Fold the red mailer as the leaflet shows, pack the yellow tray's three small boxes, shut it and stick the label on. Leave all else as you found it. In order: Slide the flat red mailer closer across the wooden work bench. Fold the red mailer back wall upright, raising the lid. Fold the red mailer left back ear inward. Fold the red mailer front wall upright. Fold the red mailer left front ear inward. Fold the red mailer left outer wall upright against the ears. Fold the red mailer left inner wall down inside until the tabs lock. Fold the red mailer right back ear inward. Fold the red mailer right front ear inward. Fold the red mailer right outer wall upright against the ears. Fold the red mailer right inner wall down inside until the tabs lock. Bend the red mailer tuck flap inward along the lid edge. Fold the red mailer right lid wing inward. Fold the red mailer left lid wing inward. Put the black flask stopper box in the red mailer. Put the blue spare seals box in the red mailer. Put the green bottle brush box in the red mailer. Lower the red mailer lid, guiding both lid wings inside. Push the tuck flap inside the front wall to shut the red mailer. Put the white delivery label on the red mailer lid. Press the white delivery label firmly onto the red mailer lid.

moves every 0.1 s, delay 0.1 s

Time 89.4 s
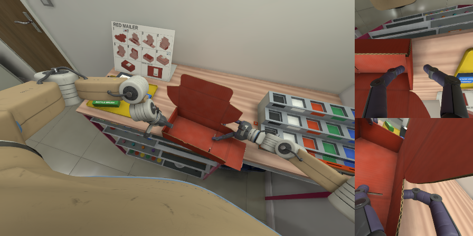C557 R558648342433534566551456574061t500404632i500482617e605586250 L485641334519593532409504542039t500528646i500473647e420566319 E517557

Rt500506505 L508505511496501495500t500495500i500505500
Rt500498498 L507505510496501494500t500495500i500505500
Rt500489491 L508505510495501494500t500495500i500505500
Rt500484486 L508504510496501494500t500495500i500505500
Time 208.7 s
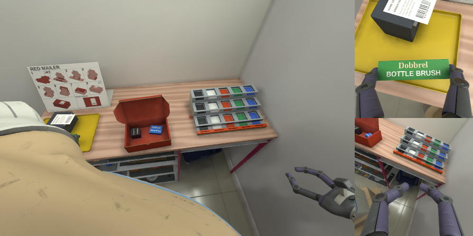C552 R603620284478562576588480542021t500481646i500519647e617579176 L344664337481587546593500538126t500580643i500418642e388583263 E531553

B533456499
Lt500486505i500521507 B528463500
B520473500
L498500499 B512484500
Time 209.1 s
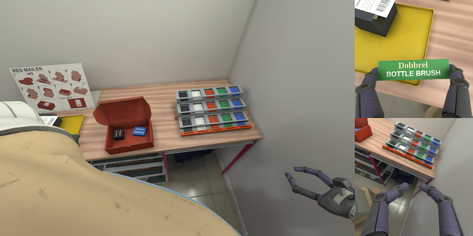C552 R602620284478562576588480542021t500481646i500519647e616579176 L343664337481587546593500538126t500579643i500418642e386583263 E531553

hold
hold
hold
hold
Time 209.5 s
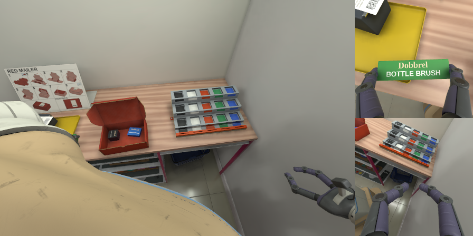C552 R602620284478561576588480542021t500481646i500519647e616579176 L343664337481587546592500538126t500579643i500418642e387583263 E531553

hold
hold
hold
hold
